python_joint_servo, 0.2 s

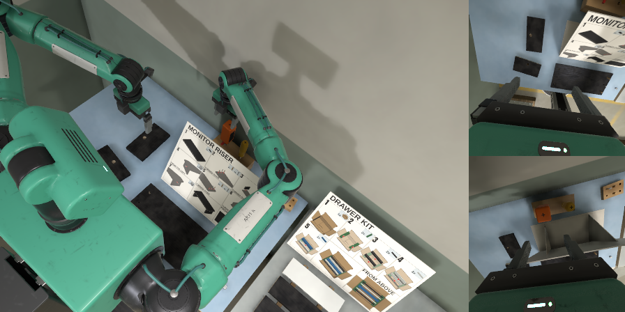R joints 83 3 -89 65 84 -87 65, 668 63 313, 0 0 -100, -6 -100 0, 70. L joints 109 60 -112 133 93 -79 71, 419 248 379, 0 0 -100, -1 -100 0, 110. Torso joints 849. Base. Camera 12 -324 1378, 45 21 -86, 63 -77 14
right.servo_j([1.453, 0.061, -1.557, 1.131, 1.459, -1.522, 1.130])
right.gripper.move(0.070)
left.servo_j([1.906, 1.042, -1.954, 2.326, 1.627, -1.387, 1.239])
left.gripper.move(0.110)
torso.move(0.849)
base.move(0.000, 0.000, 0.000)

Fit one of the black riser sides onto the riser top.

right.servo_j([1.454, 0.049, -1.559, 1.118, 1.459, -1.524, 1.129])
left.servo_j([1.905, 1.056, -1.956, 2.326, 1.625, -1.386, 1.225])
base.move(0.000, 0.016, 0.002)
